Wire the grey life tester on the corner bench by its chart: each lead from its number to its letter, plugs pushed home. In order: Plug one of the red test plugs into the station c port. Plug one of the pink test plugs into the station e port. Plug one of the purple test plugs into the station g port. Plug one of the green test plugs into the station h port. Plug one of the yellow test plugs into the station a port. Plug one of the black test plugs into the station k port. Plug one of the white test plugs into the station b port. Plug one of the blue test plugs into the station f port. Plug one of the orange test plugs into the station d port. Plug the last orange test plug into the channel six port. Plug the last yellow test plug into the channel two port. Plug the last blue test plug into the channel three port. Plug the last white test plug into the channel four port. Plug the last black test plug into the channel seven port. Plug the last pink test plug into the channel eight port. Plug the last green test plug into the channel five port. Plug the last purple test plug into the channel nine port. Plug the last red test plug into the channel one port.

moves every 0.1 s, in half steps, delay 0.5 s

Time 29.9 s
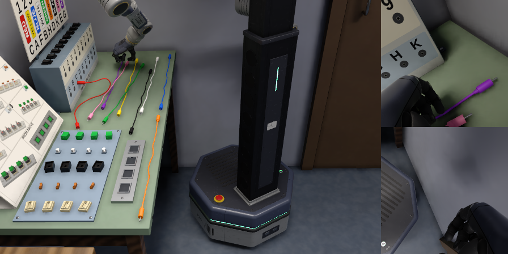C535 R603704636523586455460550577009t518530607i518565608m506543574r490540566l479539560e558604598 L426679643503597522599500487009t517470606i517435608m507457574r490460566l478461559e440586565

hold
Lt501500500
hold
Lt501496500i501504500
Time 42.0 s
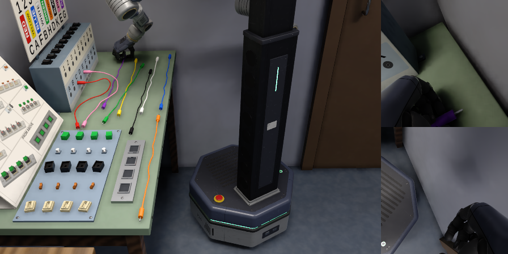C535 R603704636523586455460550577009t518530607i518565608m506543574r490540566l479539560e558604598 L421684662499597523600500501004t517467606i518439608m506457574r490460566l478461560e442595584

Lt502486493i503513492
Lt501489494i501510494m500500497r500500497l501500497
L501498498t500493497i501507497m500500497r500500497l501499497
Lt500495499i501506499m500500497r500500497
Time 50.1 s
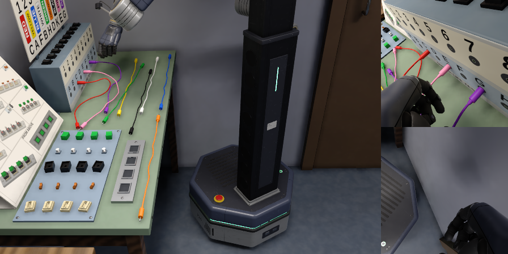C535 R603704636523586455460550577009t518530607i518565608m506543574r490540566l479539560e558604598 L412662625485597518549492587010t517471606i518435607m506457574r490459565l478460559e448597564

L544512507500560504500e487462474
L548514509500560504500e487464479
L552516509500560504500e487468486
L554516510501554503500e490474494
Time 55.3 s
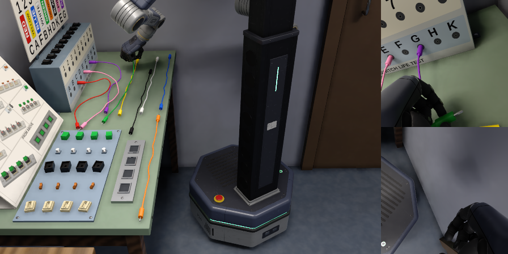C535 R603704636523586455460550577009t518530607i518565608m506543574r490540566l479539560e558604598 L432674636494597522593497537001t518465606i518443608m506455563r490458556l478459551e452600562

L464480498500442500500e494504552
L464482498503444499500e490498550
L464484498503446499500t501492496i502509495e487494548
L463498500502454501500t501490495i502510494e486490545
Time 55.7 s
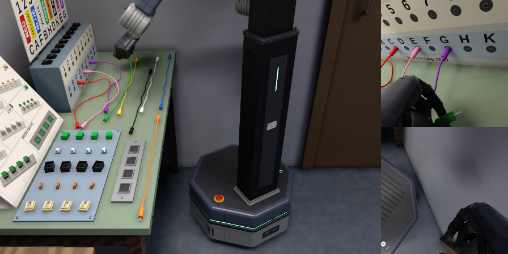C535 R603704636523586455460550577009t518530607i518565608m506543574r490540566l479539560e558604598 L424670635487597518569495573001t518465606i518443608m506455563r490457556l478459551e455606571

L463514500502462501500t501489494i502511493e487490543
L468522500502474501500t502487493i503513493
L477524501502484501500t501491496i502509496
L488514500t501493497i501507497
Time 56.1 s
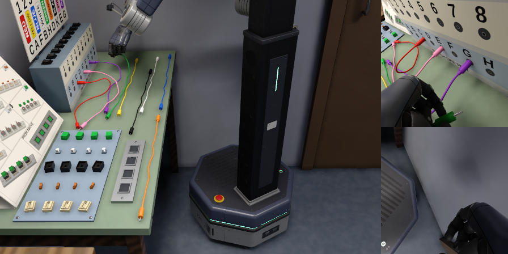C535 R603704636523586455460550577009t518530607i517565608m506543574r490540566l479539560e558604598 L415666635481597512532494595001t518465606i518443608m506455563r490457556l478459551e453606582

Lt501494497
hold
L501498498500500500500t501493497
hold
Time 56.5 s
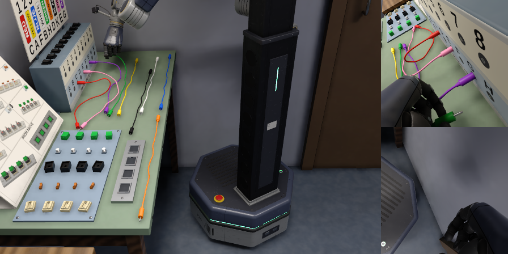C535 R603704636523586455460550577009t518530607i518565608m506543574r490540566l479539560e558604598 L408670635479597508507493600000t517465606i518443608m506455563r490457556l478459551e451604590

hold
L491496500500494500500
L479496500500490500500
L477498501
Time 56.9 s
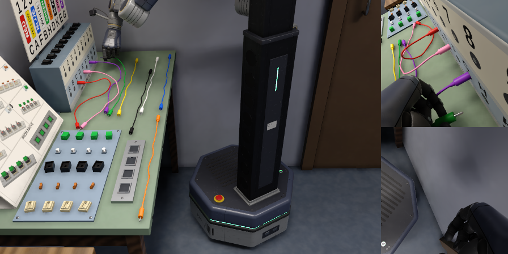C535 R603704636523586455460550577009t518530607i518565608m506543574r490540566l479539560e558604598 L406671635478597508505493600001t517465606i518443608m506455563r490457556l478459551e451604591

L479498500
L482496499
L484496500
L487498499501498503500
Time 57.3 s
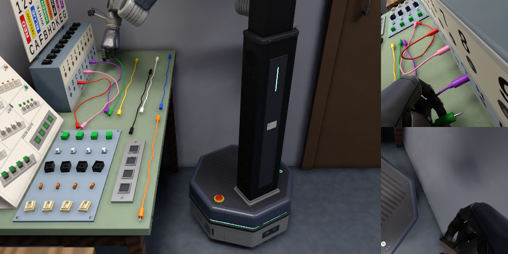C535 R603704636523586455460550577009t518530607i518565608m506543574r490540566l479539560e558604598 L404671635478597507501493600001t517465606i518443608m506455563r490457556l478459551e450603593

L488498500501496503500
L486498501500494500500
L486498501501494498500
L491498500500496500500
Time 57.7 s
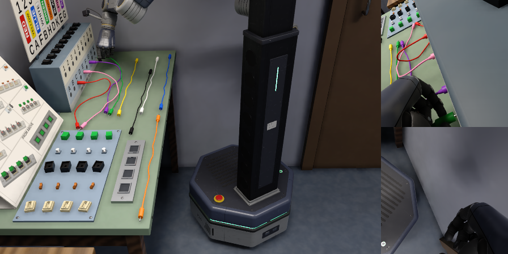C535 R603704636523586455460550577009t518530607i518565608m506543574r490540566l479539560e558604598 L400671635478597507500493600001t517465606i518443608m506455563r490457556l478459551e448602594

Lt502491496i501508495
Lt503490495i502510494
Lt503488494i503511494
Lt503484491i503514491
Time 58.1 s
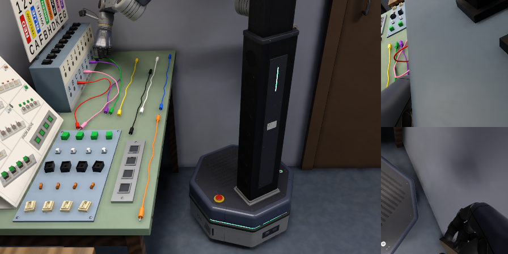C535 R603704636523586455460550577009t518530607i518565608m506543574r490540566l479539560e558604598 L396671635478597506496493600001t517465606i518443608m506455563r490457556l478459551e447600598

L498496499500498500500t504477485i503521484m500500501r500500501l500500501
L495496501500496500500t504475483i501523482
L493498501500494500500t505475482i504524482
L491496500500492500500m500500499r500500499
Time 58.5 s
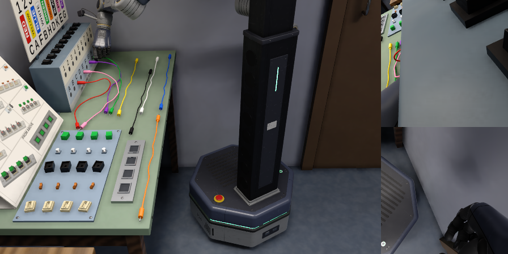C535 R603704636523586455460550577009t518530607i518565608m506543574r490540566l479539560e558604598 L396671635478597506496493600001t517465606i519443608m506455563r490457556l478459551e447599598

L489496499500492500500l500500499
L488496498500494500500
L483498497502492501500
L480496498502490501500
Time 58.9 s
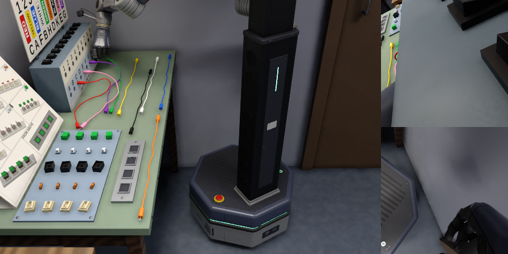C535 R603704636523586455460550577009t518530607i518565608m506543574r490540566l479539560e558604598 L395671636478597505493493600000t516464605i519443608m506455563r490457557l478459551e447598600

L480496498500490500500
L478496499499490502500
hold
hold
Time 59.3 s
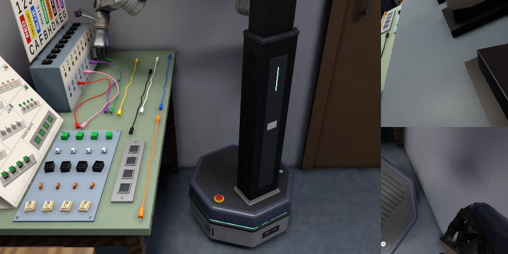C535 R603704636523586455460550577009t518530607i518565608m506543574r490540566l479539560e558604598 L394671636478598504487493599000t515463605i519443608m506455562r490457556l478459551e446597603

hold
L494498499t505487493i503514492
L505498499t501500500i500501500
L508500498t500502500i500499500
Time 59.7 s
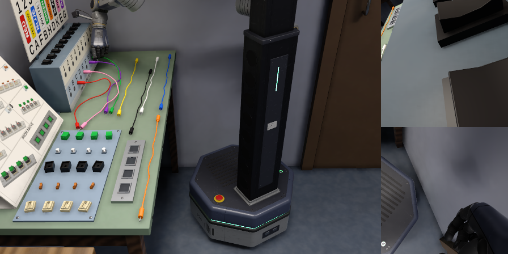C535 R604705636523586455460550577009t518530607i518565608m506543574r490540566l479539560e558604598 L393671636479598502480493598000t513462605i519443608m506455562r490457556l478459551e446595608

L508498498t500502500i500498500
L515486497499502497500t500503500i500497499
L524472498498506499500t501506501i499494499m500501503r500501502l500501501
L531466499499516502500t503506501m500501507r500503503l501502505e498510455
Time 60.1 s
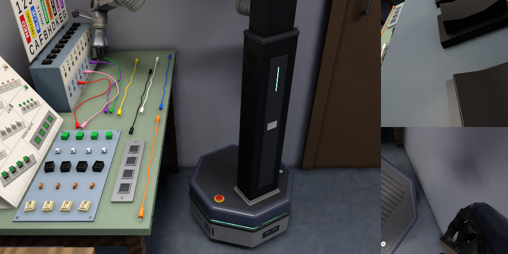C535 R603704636523586455460550577009t518530607i518565608m506543574r490540566l479539560e558604598 L393671636477597503480493598000t513463605i518442608m506455562r490457556l478459551e446596606

L534468496500526500500t504503500m500502507r500502506l501501504
L540472495498538499500t503501500m500500506r500501504l501502504
L544476495497550501500t502500500i500501500m500500505l501501504
L548484500497558501500i500501500m500499504r500500502l501500504
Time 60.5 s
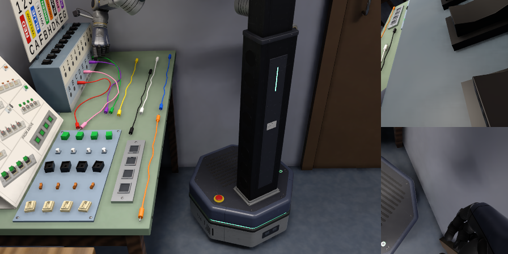C535 R603704636523586455460550577009t518530607i518565608m506543574r490540566l479539560e558604598 L395668636478598503483494598006t513468606i518438608m506456563r490457556l478459551e446597602

L548494504497560501500r500500502e514514443
L544506507497560501500r500500502e511508449
L542512510499560502500r500500502l500500501e512506451
L541514512498560503500r500500502e511502453
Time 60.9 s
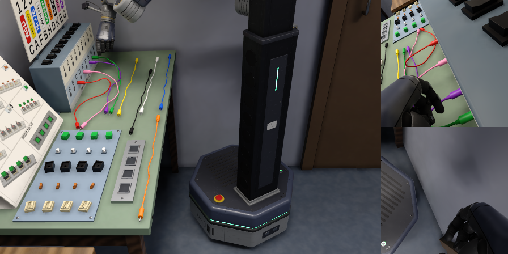C535 R603704636523586455460550577009t518530607i517565608m506543574r490540566l479539560e558604598 L402663635479598507505494600010t516471606i517435607m506457571r490460561l478461556e447600593

L542516510498560503500r500500502e506496453
L542516510499560502500e502490453
L542514510499560502500e498482455
L544516511499560502500e493478459
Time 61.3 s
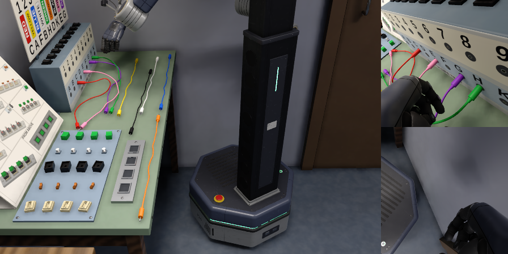C535 R603704636523586455460550577009t518530607i518565608m506543574r490540566l479539560e558604598 L413663637484598515553496584010t517471606i518435607m506456574r490460564l479461559e451604577

L549518512501560503500e488474465
L550520513501554503500
L549518512499546502500
L540514511500534500500
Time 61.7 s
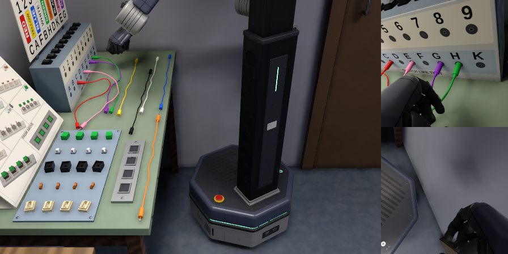C535 R603704636523586455460550577009t518530607i518565608m506543574r490540566l479539560e558604598 L422667640490598519585499552010t517471606i518435607m506456574r490460566l479461560e451602567

L530510508500522500500
L518504505502512501500
hold
hold
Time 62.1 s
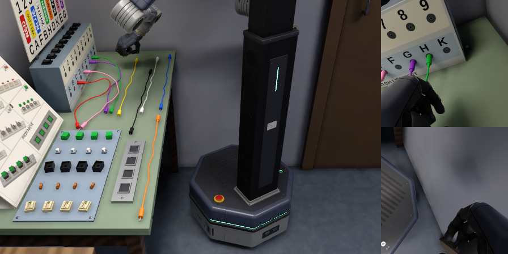C535 R603704636523586455460550577009t518530607i517565608m506543574r490540566l479539560e558604598 L432671642496597522598500518010t517471606i518435607m506456574r490460566l479461560e449598562

hold
hold
L501508507500502500500
L501520514500506500500
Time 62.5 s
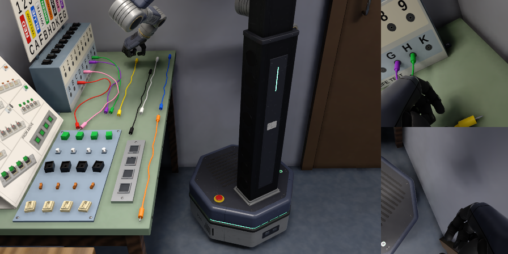C535 R603704636523586455460550577009t518530607i518565608m506543574r490540566l479539560e558604598 L437673644499597523600501503010t517471606i518435607m506456574r490460566l479461560e448596561

L503528520500508500500
L502530522500508500500e498508524
L502528517500506500500
L501526510
L502522504500502500500
L502520501
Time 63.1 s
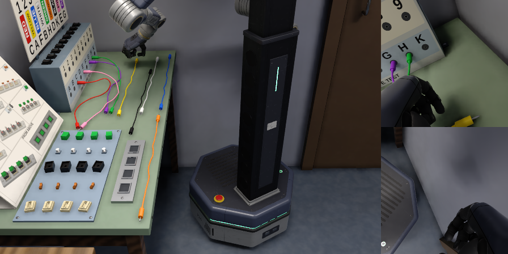C535 R603704636523586455460550577009t518530607i518565608m506543574r490540566l479539560e558604598 L437676646500597523600500500010t517471606i518435607m506456574r490460566l479461560e449598564

hold
L503502499
hold
Lt501500501
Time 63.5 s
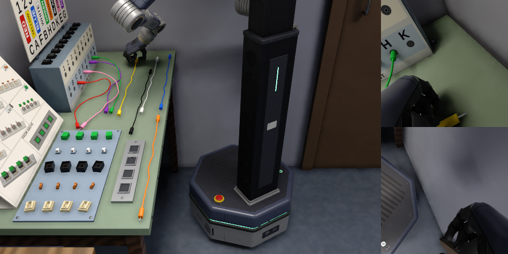C535 R603704636523586455460550577009t518530607i518565608m506543574r490540566l479539560e558604598 L437681649501597523600500497010t517471606i518435607m506456574r490460566l479461560e449599567

Lt500497501i500504500
Lt500496501
Li500505500
Lt501496500i501505500
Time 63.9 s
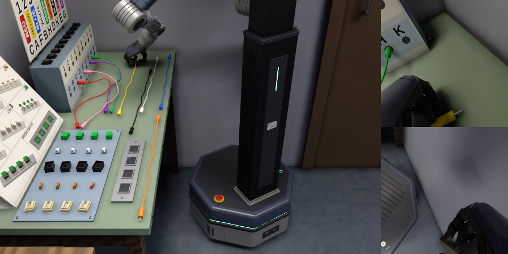C535 R603704636523586455460550577009t518530607i518565608m506543574r490540566l479539560e558604598 L437684649501597523600500496010t517471606i518435607m506456574r490460566l479461560e450600568

L498502499i501505500
Lt500497500i500505500
Lt500499499i500502499
Lt501493496i502507495m500500498r500500498l500500498
Lt502487493i503511492m500500497r500500497
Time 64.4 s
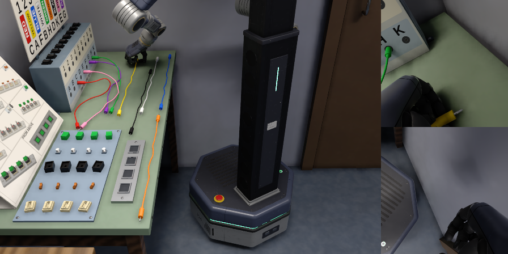C535 R603704636523586455460550577009t518530607i518565608m506543574r490540566l479539560e558604598 L437684649501597523600500496005t517468606i518441608m506456574r490460566l479461560e450600567

Lt501486493i502512492m500500497r500500497l501500497
Lt501488495i499512494m500500497r500500497
Lt502490496i496509496m500500497r500500497l501499497
L501498498t503489495i498511495m500500497r500500497
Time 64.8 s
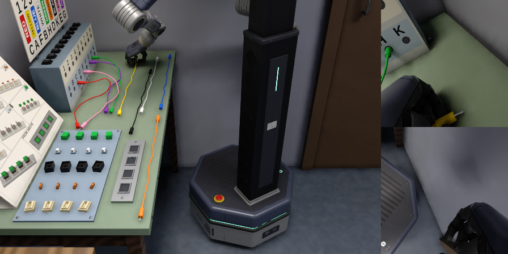C535 R603704636523586455460550577009t518530607i517565608m506543574r490540566l479539560e558604598 L437684649501597523600500496002t518467606i519443607m506456573r490460565l479461559e450600567

L501486498t503487494i500513493m500500497r500500497l500500498
L500472496500498500500t503488494i500512493m500500497r500499497l500500498
L497464482500492500500t503493496i499508495m500500497l500500498
L493464464500482500500t503495498i498506497m500500497r500499498l500499498e498484471
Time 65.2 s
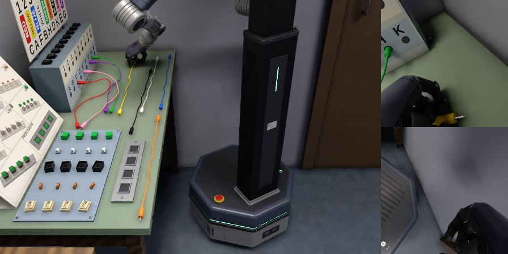C535 R603704636523586455460550577009t518530607i518565608m506543574r490540566l479539560e558604598 L437684649501597523600500496000t516465605i521444607m506456569r490460561l479460556e450600568

L486470437501470498500t503495497r499499498e506486457
L478474414500460496500i500506497m500499498l500499499e517488443
L473480397500452496500t500493496i501507496r499499499l500499499e526488434
L470482386500448496500t500492496i502508495r500498499e526480434
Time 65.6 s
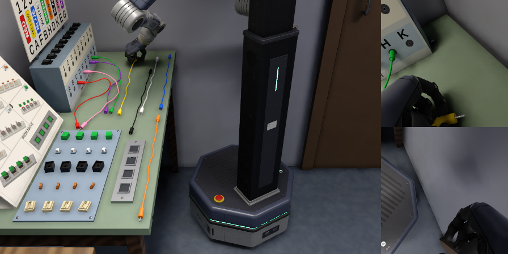C535 R603704636523586455460550577009t518530607i517565608m506543574r490540566l479539560e558604598 L436679648500597522600500498000t517465606i522444608m506456565r491459558l479460553e449599565

L469484381502446497500t500490495i502510494e511464440
L467484380503444495500t501489494i502511493r500499500e500450447
L465484379503444495500t501487493i502512492e505448447
L468484378502444497500t501486493i503513492e514452448
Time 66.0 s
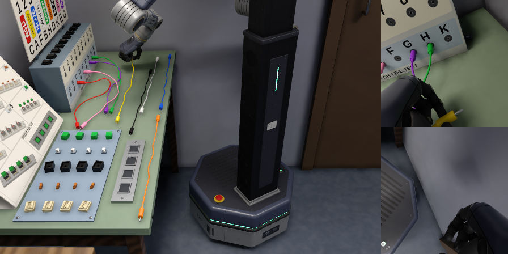C535 R603704636523586455460550577009t518530607i518565608m506543574r490540566l479539560e558604598 L431674630496597522596498527001t519466606i518443608m506455563r490458556l478459551e452596554

L470486379502444497500t501488494i502512493e507444456
L467484380503444495500t501493497i499508496r500500499e488424468
L467484380502444497500t501495498i501506497e478412478
L468484383504446498500t500492497i501508496e478410485
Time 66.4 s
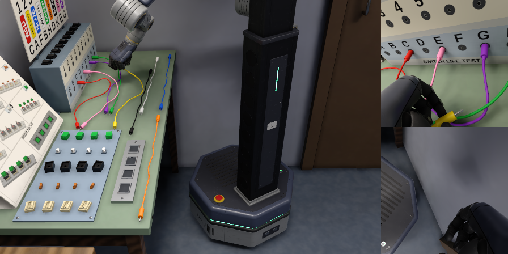C535 R603704636523586455460550577009t518530607i518565608m506543574r490540566l479539560e558604598 L423671604490597522577493563001t519465606i519444607m506455562r490457556l478458551e454586541

L471484394504450498500t500493497e483424493
L472488408504456498500t500492496e491444495
L471502433503466499500e496478500
L468516454501476498500e498508503
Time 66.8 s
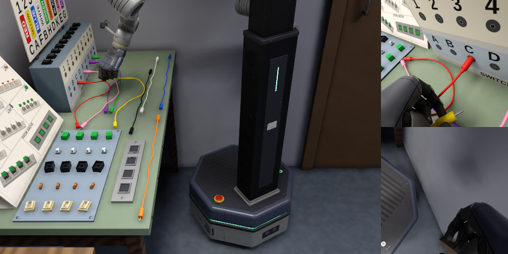C535 R603704636523586455460550577009t518530607i518565608m506543574r490540566l479539560e558604598 L415668578484597519544490589001t518466606i518444608m506455562r490457555l478458551e453571533

L471524479501486498500t501493497e494524510
L476526493500492500500e488524516
L487516499
hold
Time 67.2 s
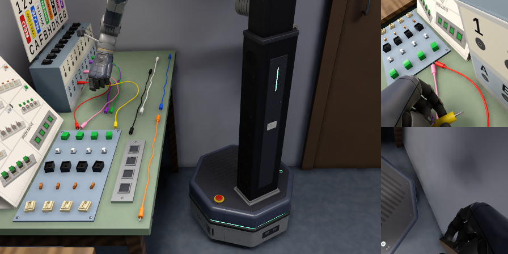C535 R603704636523586455460550577009t518530607i518565608m506543574r490540566l479539560e558604598 L408666558480597516512486598001t518466606i518444608m506455562r490457555l478458551e451559531

hold
hold
hold
hold
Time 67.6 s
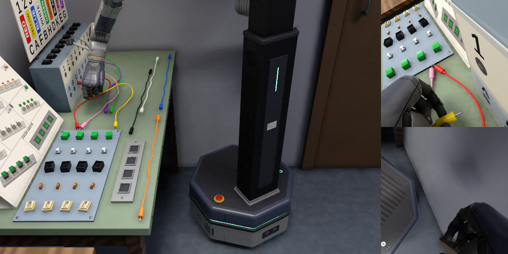C535 R603704636523586455460550577009t518530607i518565608m506543574r490540566l479539560e558605598 L403671555479597515504486599001t518466606i518444608m506455562r490457555l478458551e450563534

L493498501501500503500
L481498501500502504500
L478498502500502504500
L478498502
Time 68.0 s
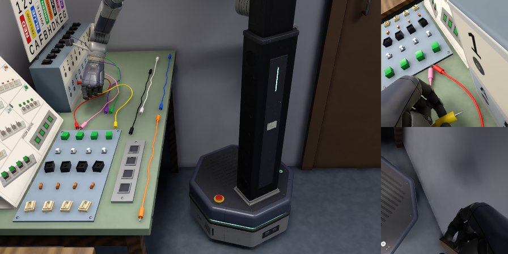C535 R603704636523586455460550577009t518530607i518565608m506543574r490540566l479539560e558605598 L403671555479597515505486599001t518466606i518444608m506455562r490457555l478458551e450563534

L481496501
L484498500
L487498499500498500500
L487498502500496500500
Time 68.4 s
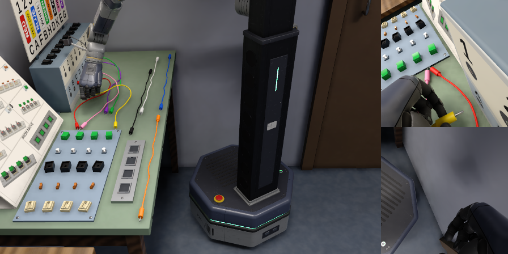C535 R603704636523586455460550577009t518530607i518565608m506543574r490540566l479539560e558604598 L399671555477596515506486599001t518466606i518444608m506455562r490457555l478458551e449564534

L486498501500494500500
L487498502500494500500
L493498501500496500500
Lt501491496i502509496
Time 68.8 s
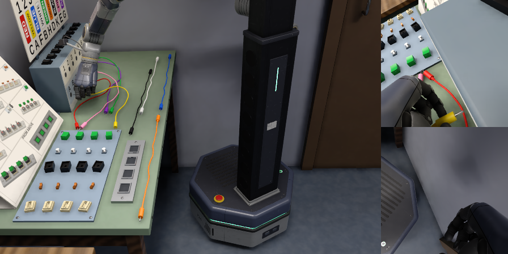C535 R603704636523586455460550577009t518530607i518565608m506543574r490540566l479539560e558604598 L395671555477596515505486599001t518466606i518444608m506455562r490457555l478458551e448565536

Lt501489495i502511495
Lt502488494i503512493
L497498501t503484491i504515490r500500501
L495498501500498500500t504477485i505522484m500500501
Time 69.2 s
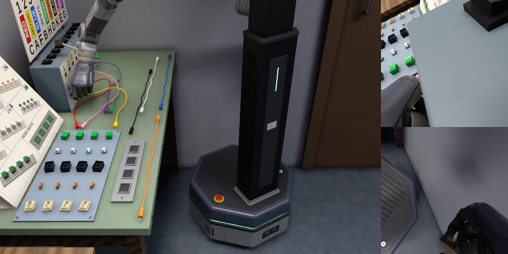C535 R603704636523586455460550577009t518530607i518565608m506543574r490540566l479539560e558604598 L393671555477596514501486599001t517466606i518444608m506455562r490457555l478458551e447566537

L493498501500496500500t505474482i506524481
L490498501500494500500
L490498501500494500500e492500509
L488496500500494500500m500500499e488500514
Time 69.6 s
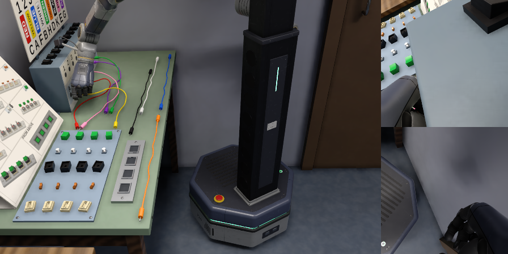C535 R603704636523586456460550577009t518530607i518565608m506543574r490540566l479539560e558604598 L393671555477596514501486599001t517465606i518444608m506455562r490457556l478458551e447566537

L487496499500492500500
L484496500500492500500
L479496500500490500500
L475496500500490500500
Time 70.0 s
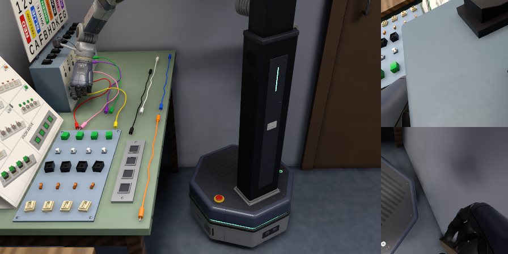C535 R603704636523586455460550577009t518530607i518565608m506543574r490540566l479539560e558604598 L392671555477596513498486599000t517465605i519444608m506455563r490457556l478458551e446566538

L479498500498490499500
L481496501
hold
hold
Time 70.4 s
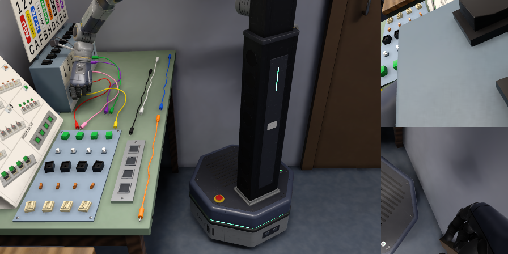C535 R603704636523587455460550577009t518530607i518565608m506543574r490540566l479539560e558604598 L390671555477596512491486599000t515464606i519444608m506455562r490457556l478458551e445567541

L494498499t504486493i503514492
L504500498t501500500i500501500
L507500499500500500500t500501500i500499500
L507498499t500503500i500498500
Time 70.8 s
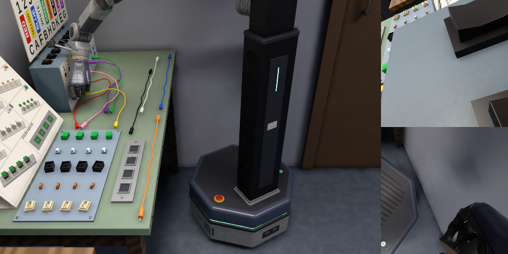C535 R604704636523587455460550577009t518530607i518565608m506543574r490540566l479539560e558604598 L390671555477597510486486598000t514464605i519444608m506455562r490457556l478458551e444568542

L514488499t500504500i500497499
L523474499500502500500t500507500i499493499m500501503r500501502l500501501
L531464499500508500500t502504500i499493499m500501507r500500504l501503503e511468476
L540464498498514499500i499496500m500502507r500501504l501502505e512458475
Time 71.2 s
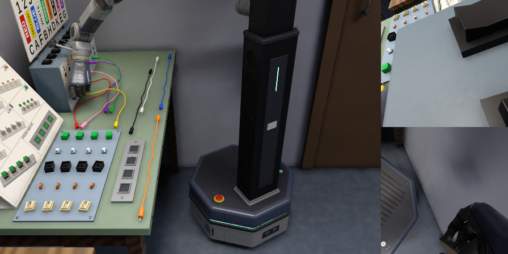C535 R603704636523586455460550577009t518530607i518565608m506543574r490540566l479539560e558604598 L390671555476597510486486598001t514465606i518442609m506455562r490457556l478458551e444568541

L555468504497526501500t503499500m500500506l500501503
L566474517497536501500i500501500m500500505r500503504l500500502
L571486541496546500500r500502504l500499503
L568502562496550500500r500501504e496492502
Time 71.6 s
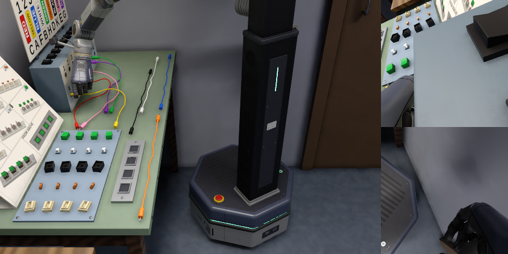C535 R603704636523586455460550577009t518530607i517565608m506543574r490540566l479539560e558605598 L394666555477597511488486598011t515472606i518436608m506456566r490458558l478460552e446563538

L568510575496554502500m500500501l500500502e484502516
L567512580496556502500l500500501
L569512581496556502500r500500501l500500501
L568512578496556502500l501500501e512558502
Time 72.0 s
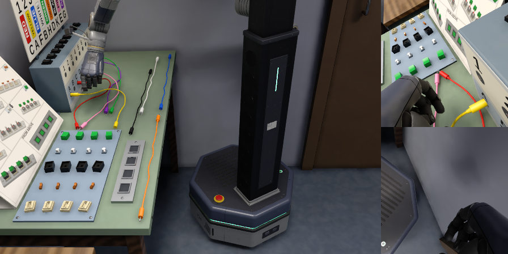C535 R603704636523586455460550577009t518530607i518565608m506543574r490540566l479539560e558605598 L405661557479597513509488599010t517471606i517435608m506457572r490460562l478461556e450557532

L565512576496552502500e539582483
L541506549498532503500e534560485
Le513520494
L501500503500502500500
